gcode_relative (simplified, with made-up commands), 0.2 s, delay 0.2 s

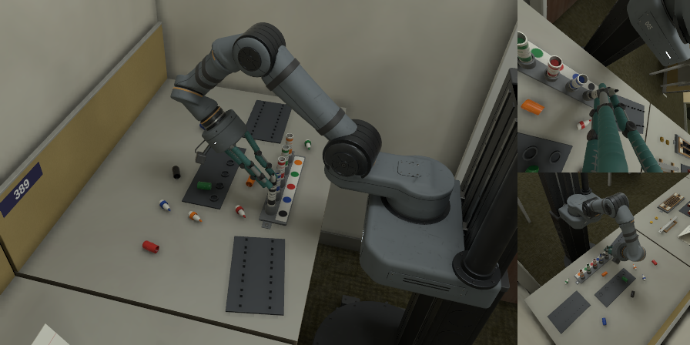R 410 -51 865, -70 9 -71, -70 13 71, 24. Base. Camera 223 851 1705, 17 -73 -66, -97 -26 3

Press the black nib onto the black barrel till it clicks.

G91 G1 X0.2 Y0.0 Z-5.8 A0.0 B0.0 C0.0 S14.7
